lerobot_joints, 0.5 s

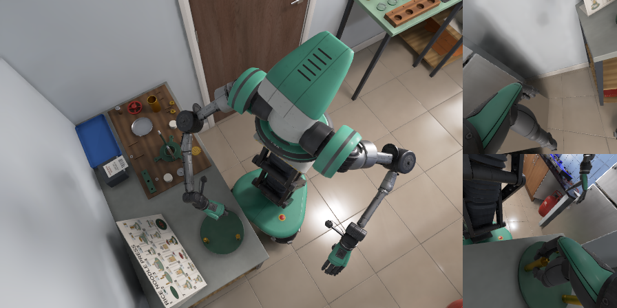R joints 54 37 -83 80 101 -62 -83, 392 -85 82, 0 -2 -100, -39 92 -2, 12, tips 16 38 123, 24 64 125, 6 65 125, -10 40 62, -21 39 56. L joints -61 34 34 126 41 -41 10, 233 440 120, -1 0 -100, -98 -17 1, 96, tips 15 12 123, 21 -106 124, 4 -106 125, -13 -107 122, -28 -104 102. Torso joints 438. Base. Camera 558 248 1609, -26 -29 -92, -65 76 -5
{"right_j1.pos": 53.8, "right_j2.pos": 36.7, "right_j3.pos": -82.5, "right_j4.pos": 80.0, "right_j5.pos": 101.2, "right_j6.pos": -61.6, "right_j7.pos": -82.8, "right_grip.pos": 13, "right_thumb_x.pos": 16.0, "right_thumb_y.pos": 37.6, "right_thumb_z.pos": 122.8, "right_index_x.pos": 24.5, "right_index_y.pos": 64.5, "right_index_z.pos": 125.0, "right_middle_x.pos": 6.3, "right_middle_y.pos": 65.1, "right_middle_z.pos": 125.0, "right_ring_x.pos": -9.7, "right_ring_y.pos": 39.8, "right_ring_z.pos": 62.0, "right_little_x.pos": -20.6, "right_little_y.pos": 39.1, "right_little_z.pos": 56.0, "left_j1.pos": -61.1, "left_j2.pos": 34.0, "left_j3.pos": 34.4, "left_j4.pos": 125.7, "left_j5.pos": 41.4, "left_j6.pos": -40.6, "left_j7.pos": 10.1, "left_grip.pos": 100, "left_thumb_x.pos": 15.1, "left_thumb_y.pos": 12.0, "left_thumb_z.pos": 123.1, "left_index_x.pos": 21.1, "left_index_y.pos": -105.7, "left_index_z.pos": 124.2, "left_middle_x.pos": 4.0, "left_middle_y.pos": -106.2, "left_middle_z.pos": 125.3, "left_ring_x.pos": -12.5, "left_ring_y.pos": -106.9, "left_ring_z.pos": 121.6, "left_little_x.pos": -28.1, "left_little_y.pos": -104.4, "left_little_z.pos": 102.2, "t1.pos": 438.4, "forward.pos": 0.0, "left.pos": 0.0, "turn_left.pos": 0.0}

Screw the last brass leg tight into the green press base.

{"right_j1.pos": 47.0, "right_j2.pos": 48.9, "right_j3.pos": -82.9, "right_j4.pos": 101.1, "right_j5.pos": 62.5, "right_j6.pos": -34.9, "right_j7.pos": -10.3, "right_grip.pos": 0, "right_thumb_x.pos": 15.4, "right_thumb_y.pos": 46.3, "right_thumb_z.pos": 120.0, "right_index_x.pos": 22.9, "right_index_y.pos": 57.1, "right_index_z.pos": 123.1, "right_middle_x.pos": 6.1, "right_middle_y.pos": 59.1, "right_middle_z.pos": 122.8, "right_ring_x.pos": -9.7, "right_ring_y.pos": 40.2, "right_ring_z.pos": 58.1, "right_little_x.pos": -20.8, "right_little_y.pos": 39.6, "right_little_z.pos": 53.1, "left_j1.pos": -60.9, "left_j2.pos": 34.1, "left_j3.pos": 34.2, "left_j4.pos": 125.5, "left_j5.pos": 41.2, "left_j6.pos": -40.8, "left_j7.pos": 10.2, "left_grip.pos": 100, "left_thumb_x.pos": 15.1, "left_thumb_y.pos": 12.0, "left_thumb_z.pos": 123.1, "left_index_x.pos": 21.1, "left_index_y.pos": -105.7, "left_index_z.pos": 124.2, "left_middle_x.pos": 4.0, "left_middle_y.pos": -106.2, "left_middle_z.pos": 125.3, "left_ring_x.pos": -12.5, "left_ring_y.pos": -106.9, "left_ring_z.pos": 121.6, "left_little_x.pos": -28.1, "left_little_y.pos": -104.4, "left_little_z.pos": 102.2, "t1.pos": 439.0, "forward.pos": 0.2, "left.pos": 0.2, "turn_left.pos": 0.0}
